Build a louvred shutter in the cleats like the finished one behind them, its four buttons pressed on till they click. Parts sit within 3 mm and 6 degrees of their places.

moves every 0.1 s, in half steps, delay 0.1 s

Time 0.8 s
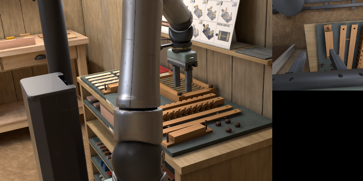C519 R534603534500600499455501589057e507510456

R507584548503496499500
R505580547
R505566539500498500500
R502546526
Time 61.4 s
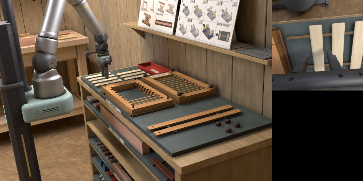C519 R445643734500600500458500591044e408511695

R500518500
R503532499
R503540499
R500534500502500501500
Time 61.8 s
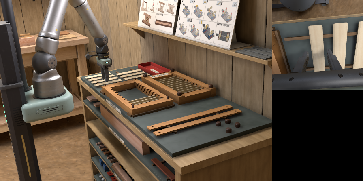C519 R445650734500600500458500591044e412514699

R498522499
R500510500
hold
hold
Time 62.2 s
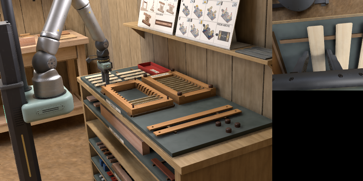C519 R445653734500600500458500591044e414516701

hold
R500500500500500500460
R500500500500500500460
R500500500500500500467
hold
